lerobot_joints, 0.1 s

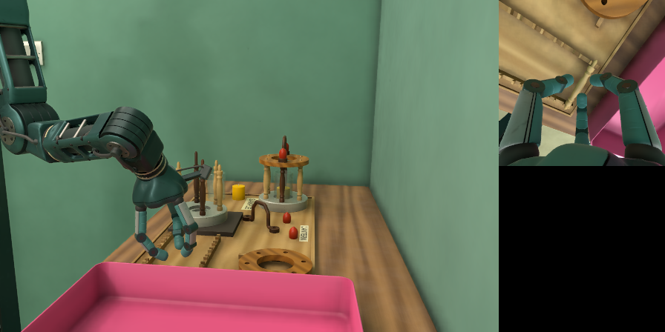R joints 12 9 91 45 -107 69, 451 14 68, 20 9 -98, 26 -97 -4, 31, tips 0 -24 152, 21 12 152, -21 12 152. Torso joints 775. Base. Camera 849 -670 387, -34 92 -21, 94 35 1
{"j1.pos": 12.5, "j2.pos": 9.0, "j3.pos": 91.5, "j4.pos": 44.7, "j5.pos": -106.8, "j6.pos": 69.3, "grip.pos": 21, "thumb_x.pos": 0.0, "thumb_y.pos": -24.0, "thumb_z.pos": 152.3, "index_x.pos": 20.5, "index_y.pos": 11.8, "index_z.pos": 152.0, "middle_x.pos": -20.7, "middle_y.pos": 12.0, "middle_z.pos": 152.1, "t1.pos": 774.7, "forward.pos": 0.0, "left.pos": 0.0, "turn_left.pos": 0.0}

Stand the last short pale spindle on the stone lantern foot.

{"j1.pos": 10.7, "j2.pos": 14.2, "j3.pos": 84.9, "j4.pos": 41.1, "j5.pos": -109.0, "j6.pos": 74.9, "grip.pos": 21, "thumb_x.pos": 0.0, "thumb_y.pos": -23.3, "thumb_z.pos": 152.6, "index_x.pos": 20.7, "index_y.pos": 12.2, "index_z.pos": 152.1, "middle_x.pos": -20.9, "middle_y.pos": 12.3, "middle_z.pos": 152.3, "t1.pos": 774.6, "forward.pos": -0.2, "left.pos": 0.0, "turn_left.pos": 0.0}
